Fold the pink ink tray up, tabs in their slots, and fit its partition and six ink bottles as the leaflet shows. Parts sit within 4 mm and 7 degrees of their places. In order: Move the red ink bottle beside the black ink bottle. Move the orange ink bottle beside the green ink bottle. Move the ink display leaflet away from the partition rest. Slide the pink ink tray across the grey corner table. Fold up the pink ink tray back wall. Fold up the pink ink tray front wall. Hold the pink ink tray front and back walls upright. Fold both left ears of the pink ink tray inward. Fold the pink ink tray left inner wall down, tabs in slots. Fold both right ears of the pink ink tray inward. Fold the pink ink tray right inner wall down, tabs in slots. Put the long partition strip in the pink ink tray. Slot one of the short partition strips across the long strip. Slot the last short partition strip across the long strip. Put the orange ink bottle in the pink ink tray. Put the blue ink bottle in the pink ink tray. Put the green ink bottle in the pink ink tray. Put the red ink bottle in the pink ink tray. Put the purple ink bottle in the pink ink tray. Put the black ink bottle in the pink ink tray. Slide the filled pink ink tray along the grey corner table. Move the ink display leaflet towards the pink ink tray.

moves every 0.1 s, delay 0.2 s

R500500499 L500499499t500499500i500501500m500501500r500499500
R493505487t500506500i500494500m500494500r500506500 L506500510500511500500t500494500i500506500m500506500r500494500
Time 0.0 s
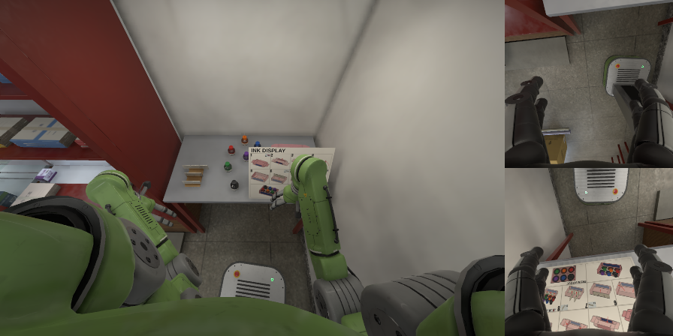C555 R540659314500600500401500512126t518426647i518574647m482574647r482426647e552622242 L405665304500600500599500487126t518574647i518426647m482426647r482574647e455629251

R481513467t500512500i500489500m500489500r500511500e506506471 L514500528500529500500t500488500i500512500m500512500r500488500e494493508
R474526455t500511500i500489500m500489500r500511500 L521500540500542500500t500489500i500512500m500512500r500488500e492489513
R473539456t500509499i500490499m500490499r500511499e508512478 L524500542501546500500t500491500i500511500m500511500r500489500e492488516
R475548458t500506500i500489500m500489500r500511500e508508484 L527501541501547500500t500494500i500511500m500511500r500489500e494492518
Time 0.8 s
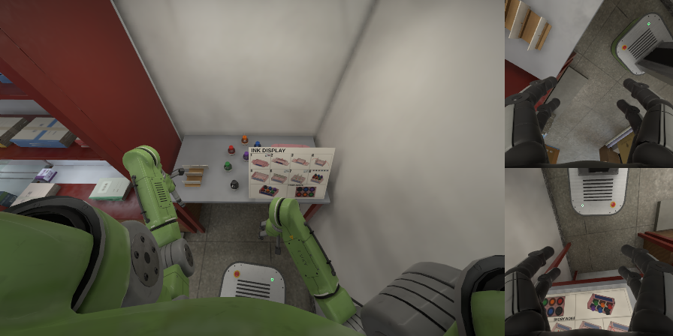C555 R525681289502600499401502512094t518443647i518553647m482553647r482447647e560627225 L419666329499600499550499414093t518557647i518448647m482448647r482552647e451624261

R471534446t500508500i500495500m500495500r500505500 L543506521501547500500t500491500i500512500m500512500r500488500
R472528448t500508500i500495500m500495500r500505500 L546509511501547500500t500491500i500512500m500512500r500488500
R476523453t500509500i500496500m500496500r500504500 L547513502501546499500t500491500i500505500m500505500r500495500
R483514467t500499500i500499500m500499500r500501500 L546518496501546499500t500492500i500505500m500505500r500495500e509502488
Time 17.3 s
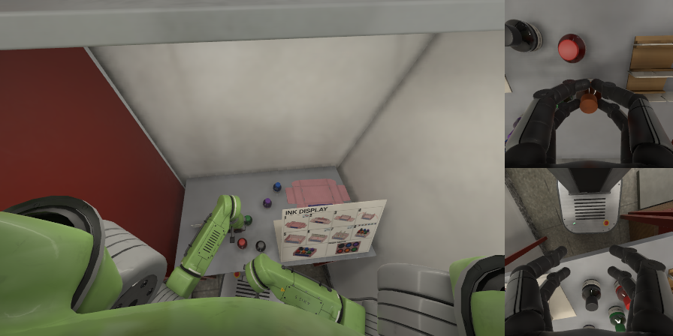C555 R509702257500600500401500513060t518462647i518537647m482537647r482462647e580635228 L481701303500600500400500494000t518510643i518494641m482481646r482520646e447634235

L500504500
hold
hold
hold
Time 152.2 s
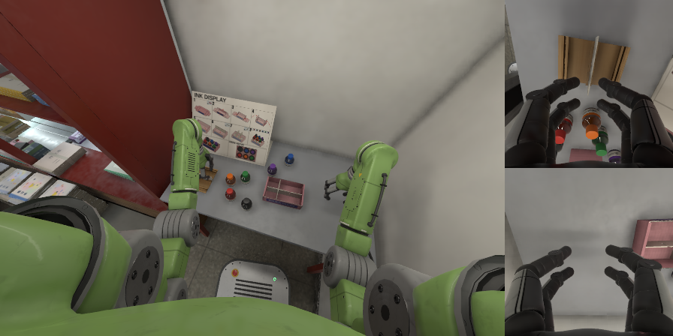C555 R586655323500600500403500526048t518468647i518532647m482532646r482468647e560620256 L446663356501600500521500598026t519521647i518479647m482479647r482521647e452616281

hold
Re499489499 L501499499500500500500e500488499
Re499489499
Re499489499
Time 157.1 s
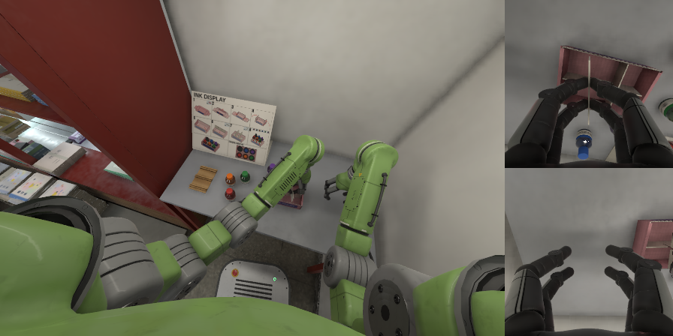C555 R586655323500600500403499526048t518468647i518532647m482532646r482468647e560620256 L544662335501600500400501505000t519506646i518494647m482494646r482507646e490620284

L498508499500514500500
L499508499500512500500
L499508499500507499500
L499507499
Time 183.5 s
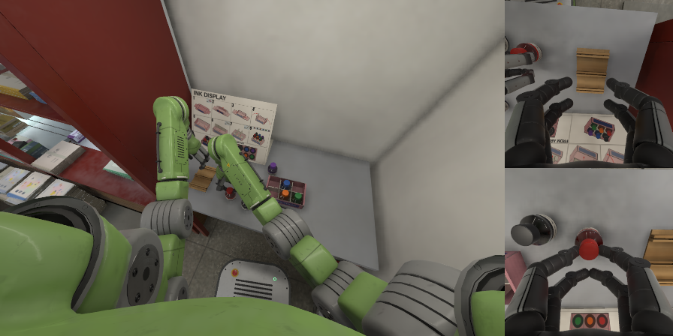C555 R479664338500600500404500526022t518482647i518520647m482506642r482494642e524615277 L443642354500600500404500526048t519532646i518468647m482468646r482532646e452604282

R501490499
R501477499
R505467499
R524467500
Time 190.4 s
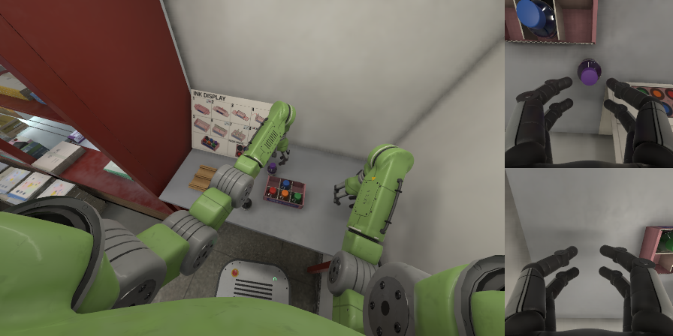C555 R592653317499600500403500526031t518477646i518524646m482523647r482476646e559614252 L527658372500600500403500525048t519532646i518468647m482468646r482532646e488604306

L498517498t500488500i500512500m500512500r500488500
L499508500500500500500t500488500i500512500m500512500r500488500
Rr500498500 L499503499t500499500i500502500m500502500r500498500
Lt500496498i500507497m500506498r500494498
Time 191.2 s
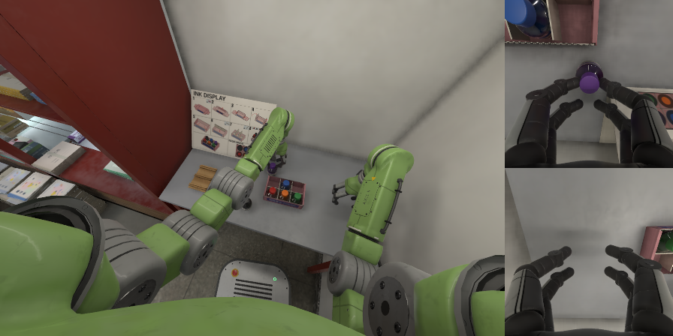C555 R592653317499600500403499526047t518468646i518532646m482532647r482468646e559614252 L527664372500600500403500526023t519520646i518481646m482487644r482513644e487607305

Lm500504499r500496499
L499498499t500488496
L499495499
L499490499
L499478499
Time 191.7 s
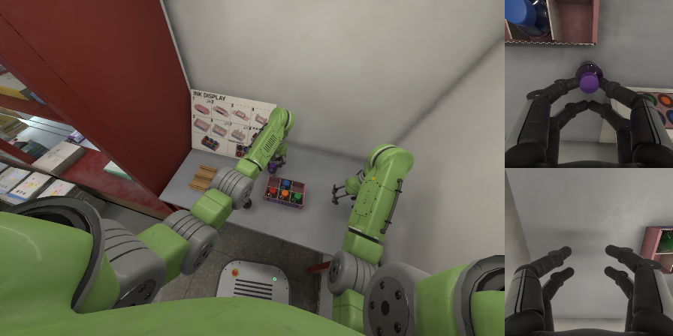C555 R592653317499600500403499526047t518468646i518532646m482532647r482468646e559614252 L527664371500600500403500526022t519519646i518481646m482493642r482506642e487607305

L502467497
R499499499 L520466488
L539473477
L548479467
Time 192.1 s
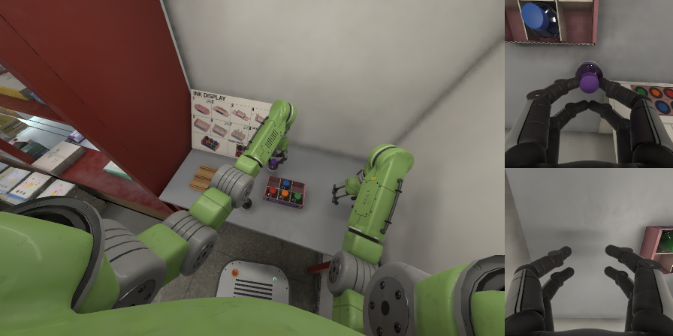C555 R592653317499600500403499526047t518468646i518532646m482532647r482468646e559614251 L528655371500600500403500525022t519519646i518481646m482493642r482506642e488604305

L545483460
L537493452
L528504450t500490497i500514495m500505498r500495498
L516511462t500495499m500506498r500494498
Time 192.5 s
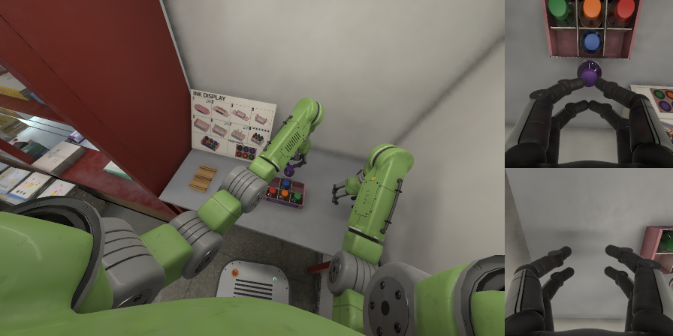C555 R592653317499600500403499526047t518468646i518532646m482532647r482468646e559614252 L546647357500600500403500526003t519511644i518492643m482493642r482506642e496600301

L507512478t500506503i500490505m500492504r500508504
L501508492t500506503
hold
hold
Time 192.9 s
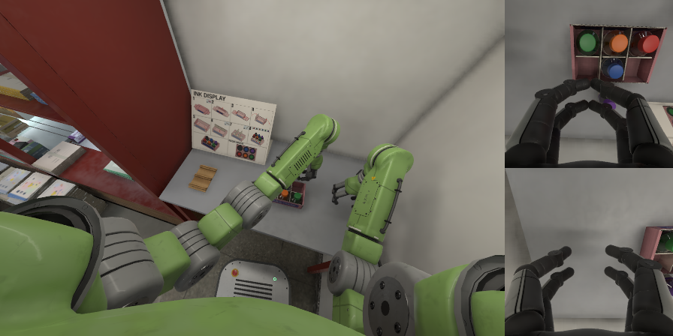C555 R592653318499600500403499526047t518468646i518532646m482532647r482468646e559614252 L553651344500600500403500525002t519510645i518492644m482491644r482509644e499605293

Lm500499501
Lt500502500i500498500m500498500r500502500
L493504517t500508500i500492500m500493500r500508500
L484511542t500513500i500487500m500488500r500513500
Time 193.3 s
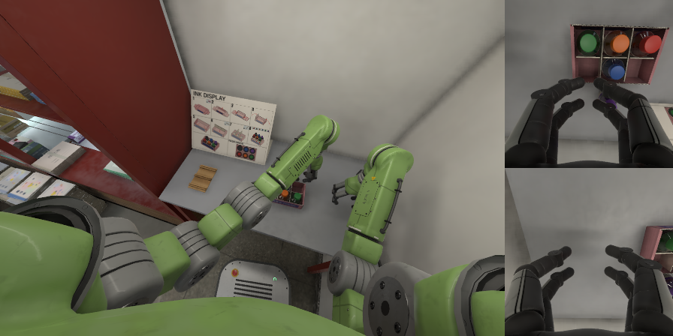C555 R592653318499600500403499526047t518468646i518532646m482532647r482468646e559614252 L553651344500600500403500525012t519514646i518486646m482486646r482514646e499605292

L480515555t500516500i500484500m500484500r500516500
L480515553
L486509536
L493502515m500497500
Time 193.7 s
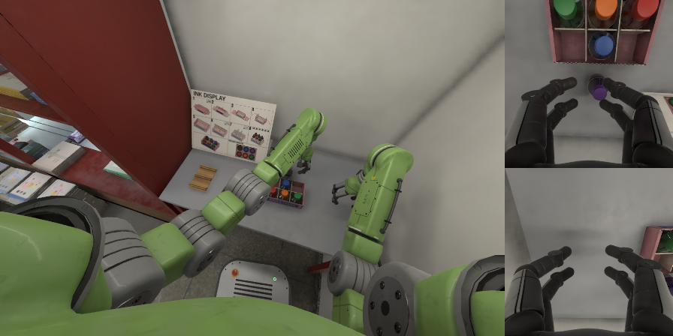C555 R592653318499600500403500526047t518468646i518532646m482532647r482468646e559614252 L548656360499600499403500526040t519529646i518473646m482473646r482527646e498603301

hold
hold
L500509501501500499500t500499500i500501500m500501500r500499500
L500519503501500499500t500494500i500506500m500506500r500494500
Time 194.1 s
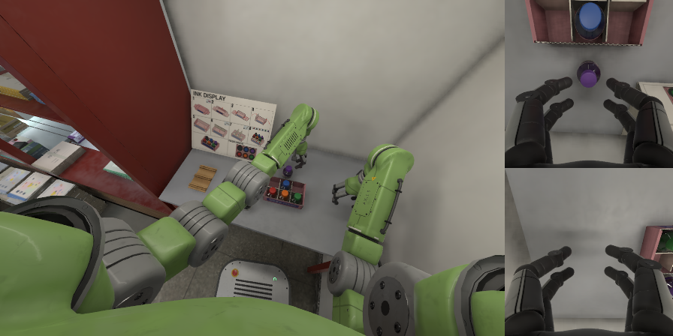C555 R592653317499600500403499526047t518468646i518532646m482532647r482468646e559614251 L545658367500600499403500526048t519532646i518468646m482468646r482532646e498600306

L499519502501500500500t500489500i500512500m500512500r500489500
L499510501t500489500i500512500m500512500r500489500
L499503499t500489500i500512500m500512500r500489500
Lt500498500i500503500m500503500r500497500
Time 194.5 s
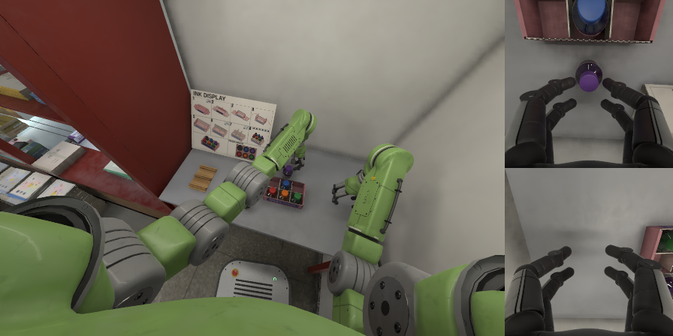C555 R592653317499600500403499526047t518468646i518532646m482532647r482468646e559614251 L546664368500600500403500526033t519524646i518475646m482476646r482525646e498602306

Lt500496499i500507498m500506498r500494498
Lt500492496i500513494m500510495r500490495
Lt500489496i500515494m500513495r500487495
Lt500487496i500517494m500512496r500488496
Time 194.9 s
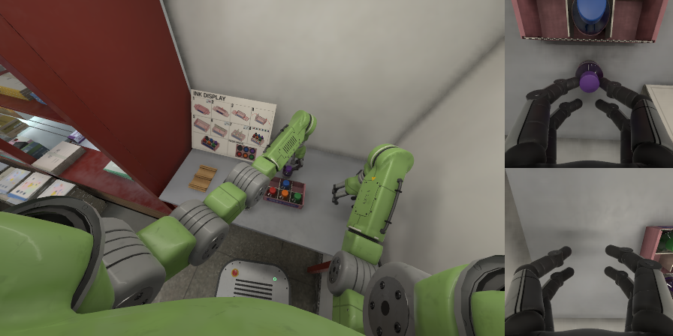C555 R592653317499600500403499526047t518468646i518532646m482532647r482468646e559614252 L546664368500600501403500526024t519520647i518480647m482484646r482517645e498603306

Lm500507498r500493498
Lt500488496m500503499
L499495498r500497499
L499490499
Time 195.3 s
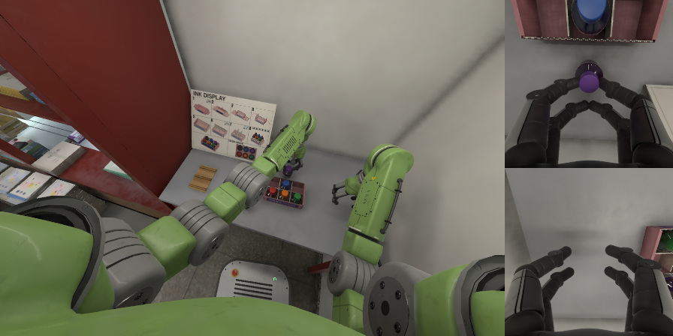C555 R592653317499600500403499526047t518468646i518532646m482532647r482468646e559614252 L546664368500600501403500526022t519519646i518481646m482494642r482507642e498603306

L499477499
L500467496
L509463479
L518469460
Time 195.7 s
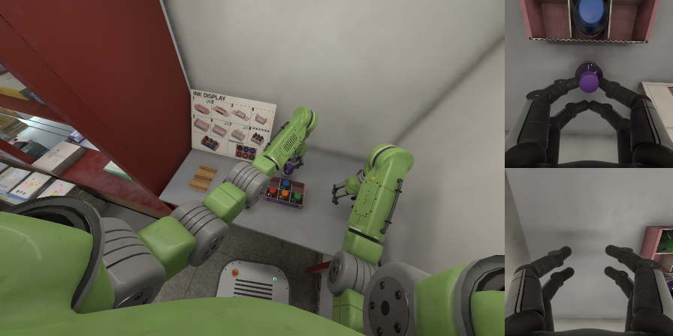C555 R592653317499600500403499526047t518468646i518532646m482532647r482468646e559614251 L546659368500600501403500526022t519519646i518481646m482494642r482507642e498602306

L518485446
L513500445
L505507460
L501505480499501500500
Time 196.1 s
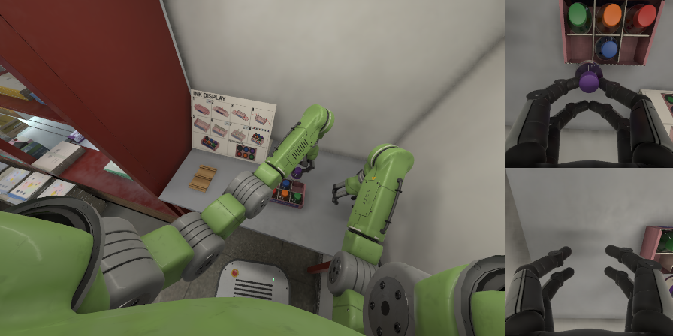C555 R592653317499600500403499526047t518468646i518532646m482532647r482468646e559614252 L552649352500600502403500526022t519519646i518481646m482494642r482507642e499602298

L499503493
hold
hold
hold
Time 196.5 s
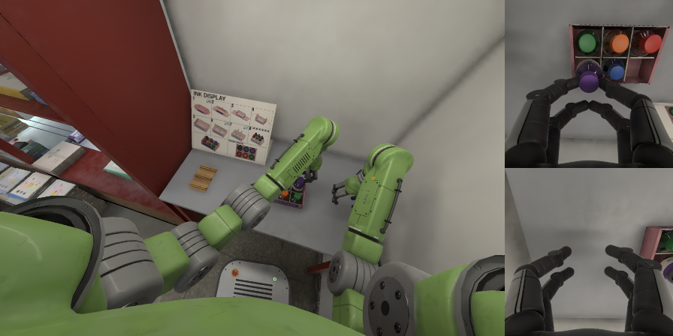C555 R592653318499600500403499526047t518468646i518532646m482532647r482468646e559614252 L553652344501600501404500526022t519519646i518481646m482494642r482507642e498607292

hold
hold
L500502500
L501506500499499501500
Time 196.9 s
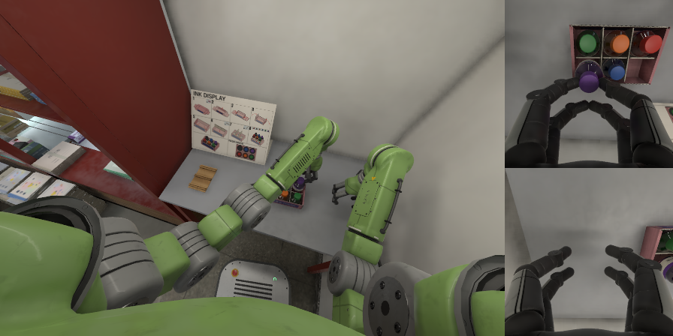C555 R592653318499600500403499526047t518468646i518532646m482532647r482468646e559614252 L553652344500600501404500526022t519519646i518481646m482494642r482507642e498607292

L501511500
L499515499
L498519499e497508498
L498522499e497508498
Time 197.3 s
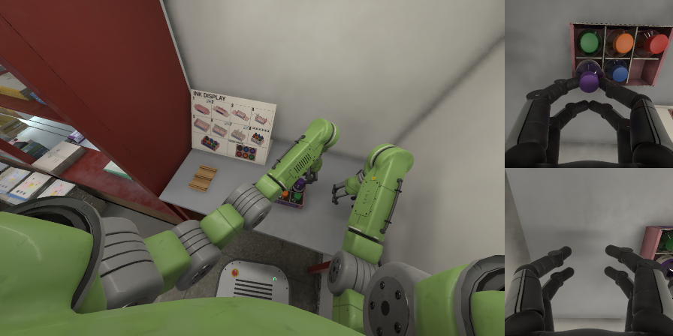C555 R592653318499600500403499526047t518468646i518532646m482532647r482468646e559614252 L554655344499600500403499526022t519519646i518481646m482494642r482507642e499607292

L499518499
L499511499
L499504499
hold
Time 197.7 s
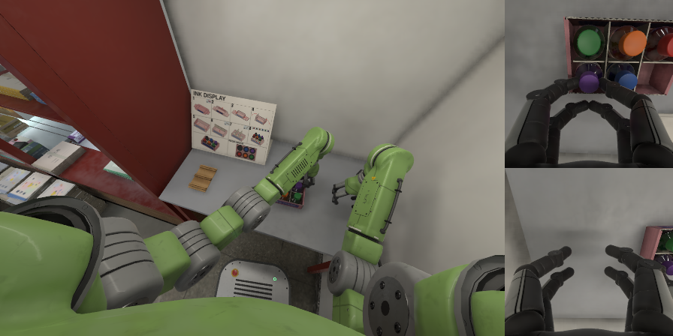C555 R592653318499600500403499526047t518468646i518532646m482532647r482468646e559614252 L554663344499600500403499526022t519519646i518481646m482494642r482507642e498610292

L499499499
hold
Lt500491497i500513496m500502499r500498499
Lt500497499i500504499m500501500r500499500
Lt500501500i500499500m500499500r500501500
Lt500501500i500499500m500499500
Lt500502500i500498500m500498500r500502500
Lt500502500i500498500m500497500r500503500
Lt500504500i500497500m500496500r500504500
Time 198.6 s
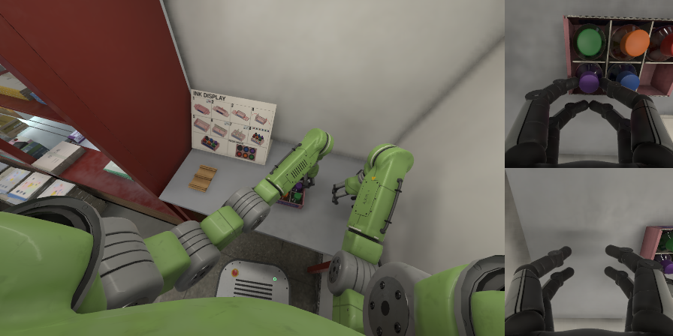C555 R592653318499600500403499526047t518468646i518532646m482532647r482468646e559614252 L554664344499600500403499526026t519521647i518479647m482492642r482508642e498611292

Lt500502500m500493502r500507502
Li500499500m500490503r500509503
Lm500490503r500509503
R499499501 L499498499m500492503r500508503
R497499509 L499494499m500495502
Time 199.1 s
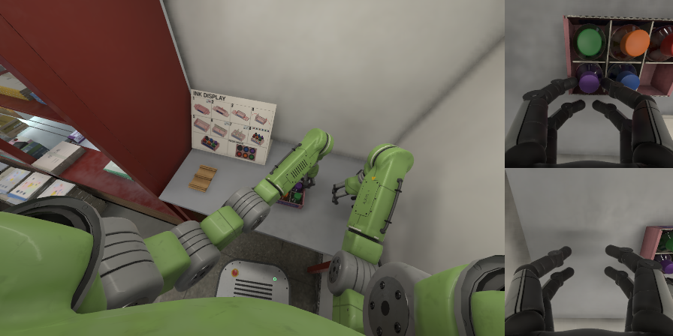C555 R592653318499600500403499526047t518468646i518532646m482532647r482468646e559614252 L554664344499600500403499526032t519524647i518476647m482486644r482515644e498611292

R494499519 L499488499m500497501
R488498533 L499479500m500498500r500502500
R481497543 L495474498
R469494543 L477479491r500501500
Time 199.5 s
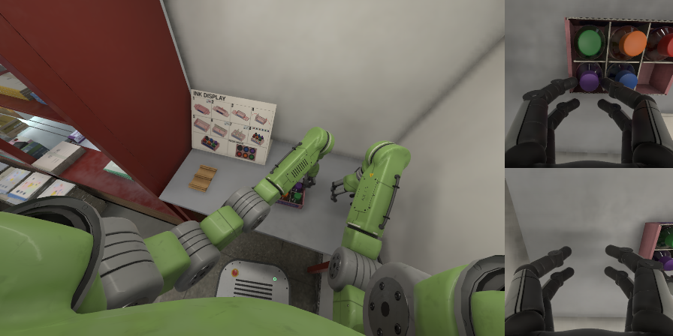C555 R591653322499600500403500526047t518468646i518532646m482532647r482468646e560614255 L554662344500600500403500526032t519524647i518476647m482478647r482522647e498610292

R459493534 L457490488
R449492519e487494510 L448496507e480509490
R444492507e484495501 L449497532
R444494499e483499494 L451498548
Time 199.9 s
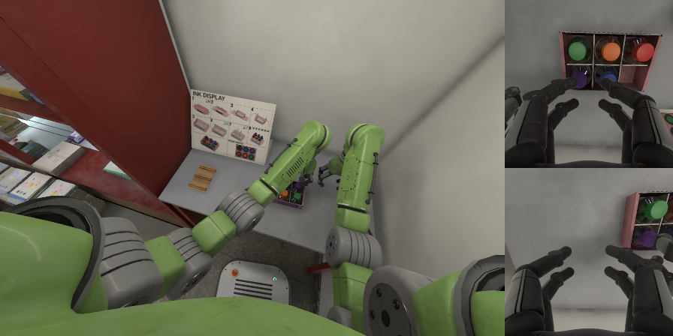C555 R579651337499600499403500526047t518468646i518532646m482532647r482468646e560612267 L545654341500600500403500526032t519524647i518476647m482477646r482523646e492610288

R445497494 L450499549
R446498489 L447498544
R445499485 L442498537
R445501483 L437497528
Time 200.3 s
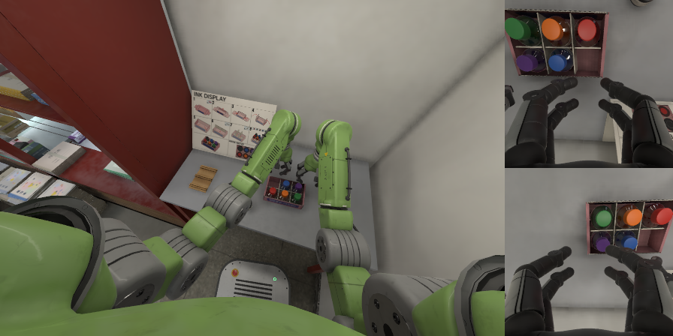C555 R558650339500600500403500526047t518468646i518532646m482532647r482468646e554612266 L526654358500600499403500526032t519524647i518476647m482477646r482523646e485610296

R445502483 L434497520
R445504484500500500500 L432498512
R446506486 L431498506
R446508488 L431498499
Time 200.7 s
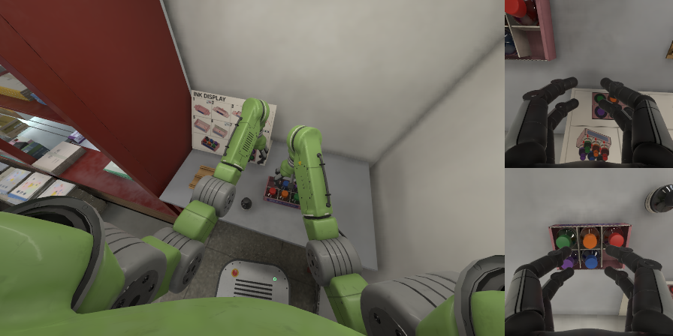C555 R535650333500600500403500526047t518468646i518532646m482532647r482468646e548615261 L501654370500600500403500526032t519524647i518476647m482477646r482523646e474609300

R447510488 L436498495
R447512490 L457499494
R450514493 L480499496e492493495
R462511497
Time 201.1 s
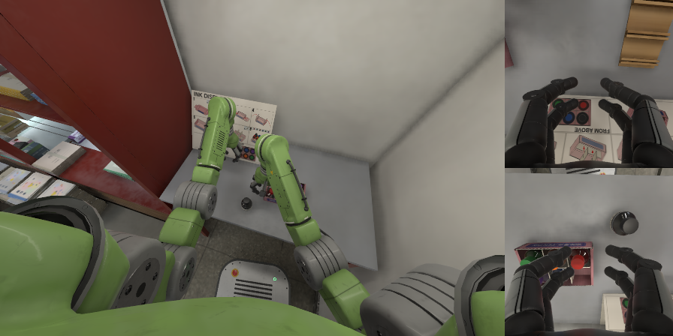C555 R513654328501600500403501526048t518468646i518532646m482532647r482468646e542618261 L473653371500600500403500526032t519524647i518476647m482477646r482523647e462610297

R478507499
R491503499
R498500499
hold
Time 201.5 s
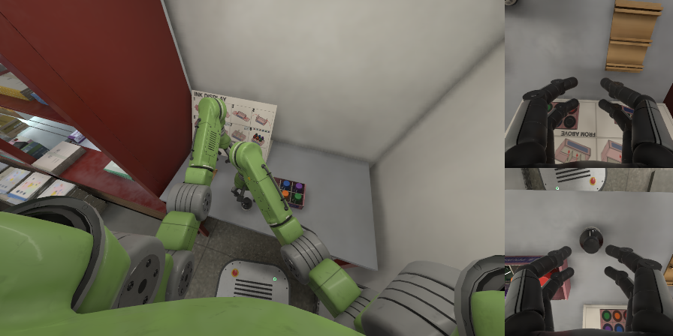C555 R497659326501600500403501526048t518468646i518532646m482532647r482468646e536622265 L468653370500600500403500526032t519524647i518476647m482477646r482524647e460609296

hold
hold
hold
R502500499 L501499499
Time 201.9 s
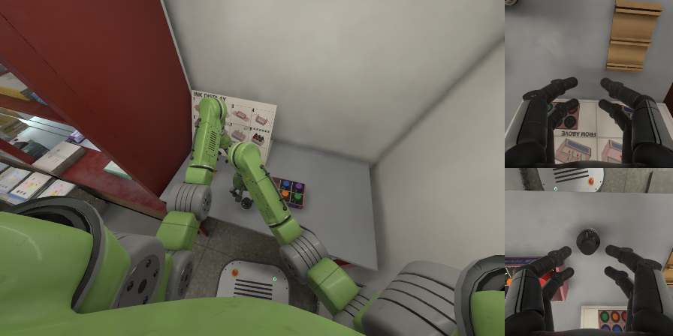C555 R496659326500600500403500526048t518468646i518532646m482532647r482468646e536623265 L468653370500600500403500526032t519524647i518476647m482477646r482524647e460609296

L502499499
R502499499
hold
hold
hold
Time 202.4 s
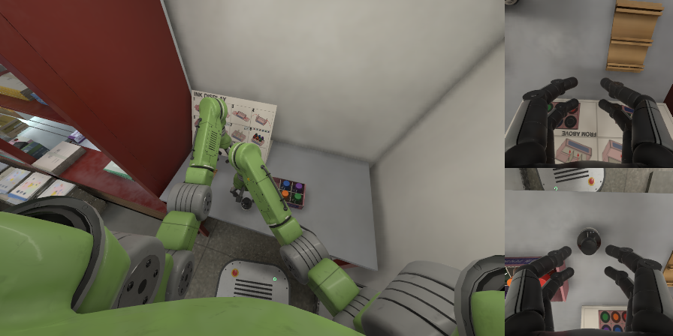C555 R497659326500600500403500526048t518468646i518532646m482532647r482468646e536623265 L468653370500600500403500526032t519524647i518476647m482477646r482524647e460609296

R500510500t500505500i500495500m500494500r500505500 Lt500505500i500495500m500494500r500506500
R500519501t500510500i500489500m500489500r500511500e501510499 Lt500508500i500492500m500491500r500509500
R500518500t500511500i500488500m500488500r500512500 Lr500508500
R500510500t500511500i500488500m500488500r500512500
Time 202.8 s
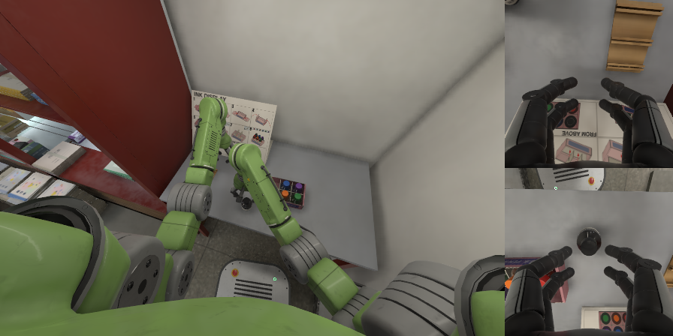C555 R497662326500600500403500526043t518470646i518530646m482530647r482470646e536624265 L468653371500600500403500526036t519526647i518474647m482474647r482526647e460609296

Rt500501500i500498499m500497499r500502499
Rt500504499i500493498m500493498r500507498
Rt500509496i500487495m500488495r500511495
Rt500511496i500484495m500486495r500514495
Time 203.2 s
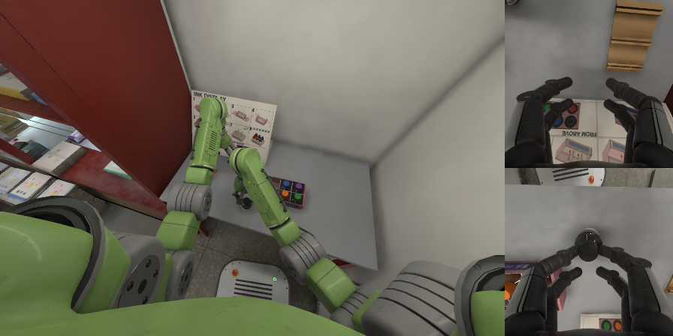C555 R497665327500600500403500526026t518479647i518520646m482519646r482481646e536626264 L468653370500600500403500526047t519532647i518468647m482468647r482532647e460609296

hold
Rt500512496i500484494m500494498r500507498
Rr500504499
hold
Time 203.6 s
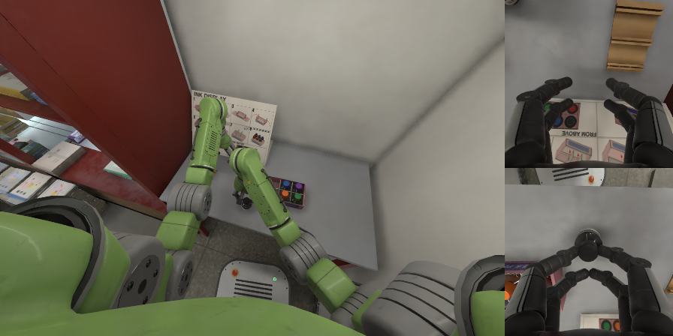C555 R497666326500600500403500526022t518481646i518519646m482506642r482493642e536626264 L468653370500600500403500526047t519532647i518468647m482468647r482532647e460609296

R500496499
R500490499
R500477499
R503468502
R515470518
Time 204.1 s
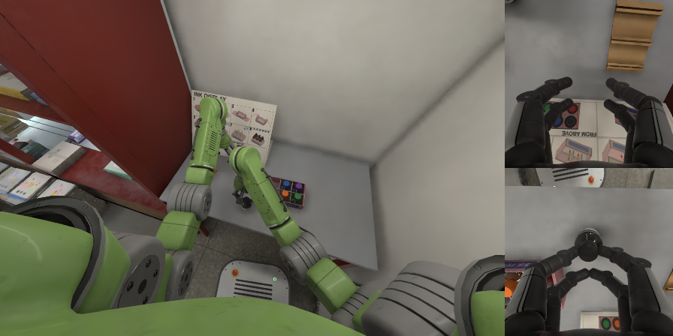C555 R497663326500600500403500526022t518481646i518519646m482507642r482494642e536625264 L468653370500600500403500526047t519532647i518468647m482468647r482532647e460609296

R529480536
R541484543
R548486540
R553490532
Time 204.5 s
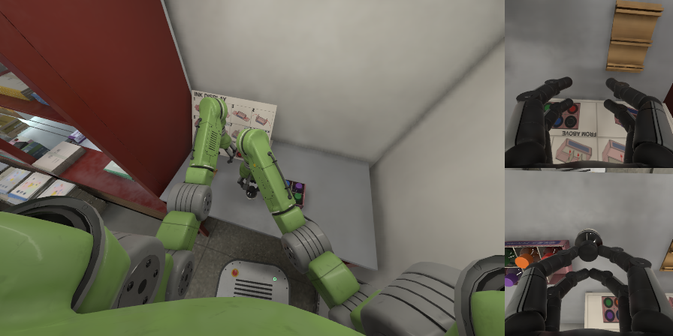C555 R504653337500600500403500526022t518481646i518519646m482507642r482494642e536617270 L468653371500600500403500526047t519532647i518468647m482468647r482532647e460609296

R553496525501501500500
R540503515
R525508507
R510507501
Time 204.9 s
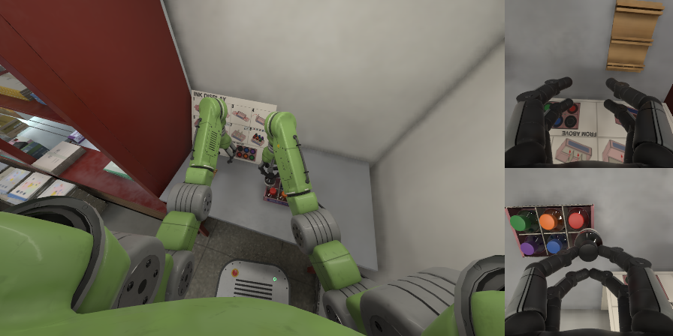C555 R525650349500600500404500526022t518481646i518519646m482507642r482494642e542613278 L468653370500600500403500526047t519532647i518468647m482468647r482532647e460609295

R503503499
hold
hold
R500499499
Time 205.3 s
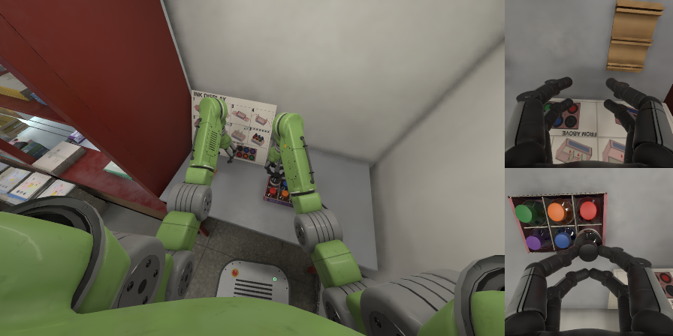C555 R529653350500600500404500526022t518481646i518519646m482507642r482494642e544615279 L468653370500600500403500526047t519532647i518468647m482468647r482532647e460609296

hold
R499501499500499500500
R498504499
R498508499500499500500e500503501
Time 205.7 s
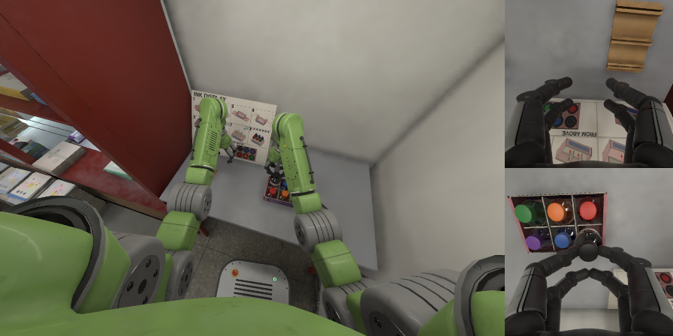C555 R529653351500600500404500526022t518481646i518519646m482507642r482494642e544615279 L468653370500600500403500526047t519532647i518468647m482468647r482532647e460609296

R499512499e500504499
R500517498e501507497
R500522498
R500521499
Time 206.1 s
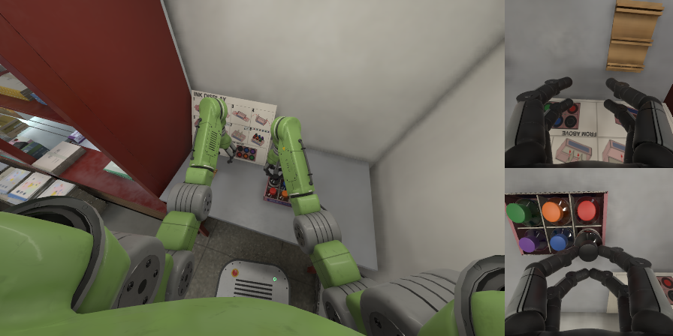C555 R528657351500600500403500525022t518481646i518519646m482507642r482494642e544616278 L468653370500600500403500526047t519532647i518468647m482468647r482532647e460609296

R500515500
R500508499
hold
hold
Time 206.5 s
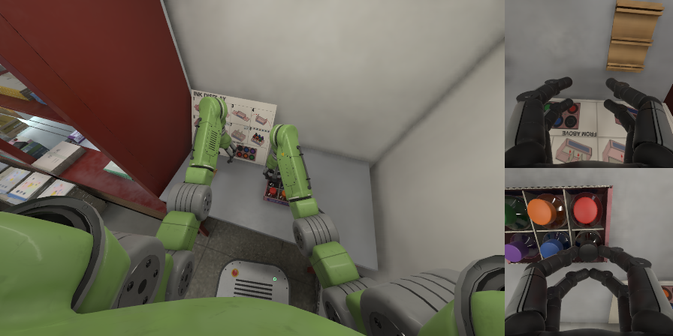C555 R528664351500600500403500525022t518481646i518519646m482507642r482494642e544620277 L468653370500600500403500526047t519532647i518468647m482468647r482532647e460608296

Rt500509497i500488496m500497499r500502499
Rt500503499i500496499m500499500r500501500
Rt500499500i500501500m500501500r500499500
Rt500499500i500501500m500501500r500499500
Rt500498500i500502500m500502500r500498500
Rt500498500i500502500m500503500r500497500
Rt500497500i500502500
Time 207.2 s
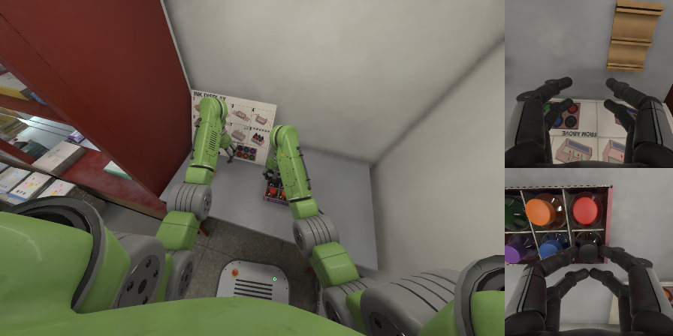C555 R528665350500600500403500525026t518479646i518521646m482508642r482492642e544621277 L468653370500600500403500526047t519532647i518468647m482468647r482532647e460608296

Rt500498500m500506501r500494501
Rt500500501m500510503r500490503
Rt500501500m500511503r500489503
R501499499m500509503r500491503
R501495499
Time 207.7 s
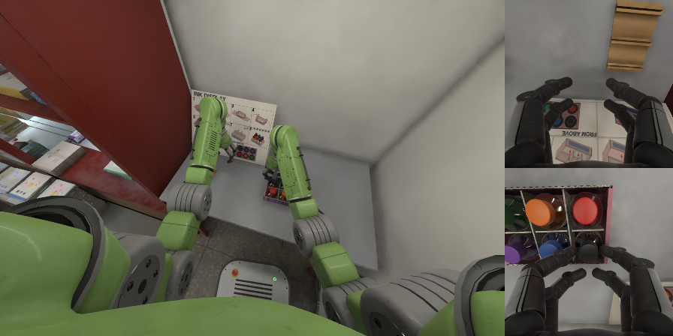C555 R528665350500600500403500525030t518476646i518523646m482514643r482486643e544621277 L468653370500600500403500526047t519532647i518468647m482468647r482532647e460608296

R500489499t500499500i500501500m500503501r500497501
R500478499
R500472499
R500480499
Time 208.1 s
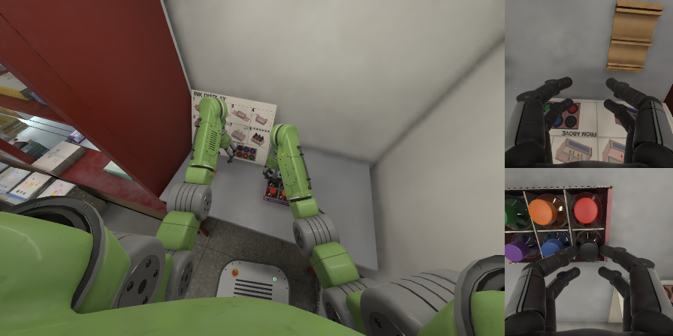C555 R528663350500600500403500525030t518477646i518523646m482522646r482478646e544620277 L468653370500600500403500526047t519532647i518468647m482468647r482532647e460608296

R500492499
hold
hold
R504499492500480500500t500497500i500503500m500504500r500496500
